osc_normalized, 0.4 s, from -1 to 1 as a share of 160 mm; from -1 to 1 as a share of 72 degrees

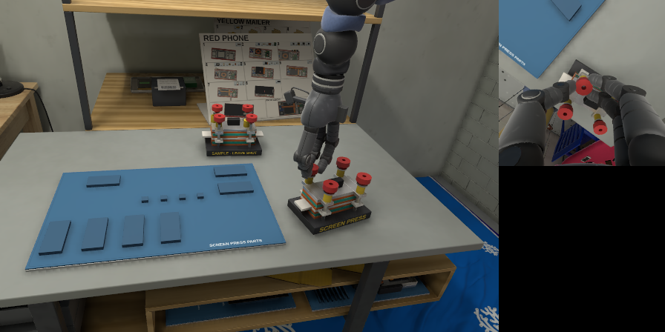R 611 -241 119, 1 0 -100, 30 -95 1, 17, tips 0 -20 176, 15 20 177, -15 19 177. Base. Camera 170 296 522, 66 -54 -52, -60 -80 7

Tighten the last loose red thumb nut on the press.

[-0.004, -0.002, 0.000, -0.005, 0.004, 0.174, 0.97, 0.000, -0.007, 0.007, 0.000, -0.011, -0.003, 0.000, 0.006, 0.001, 0.000, 0.000, 0.000]
